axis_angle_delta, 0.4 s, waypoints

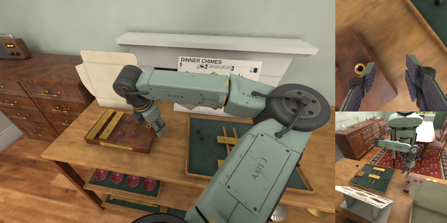R 633 -18 116, 20 -26 -95, -81 -59 -1, 46. Base. Camera 240 -11 533, 75 -10 -65, -13 -99 0

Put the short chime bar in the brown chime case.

position: -7.2 -13.3 -0.6; rotation: 0.00 0.01 -1.00 23.3
base: 0.0 0.0 0.0
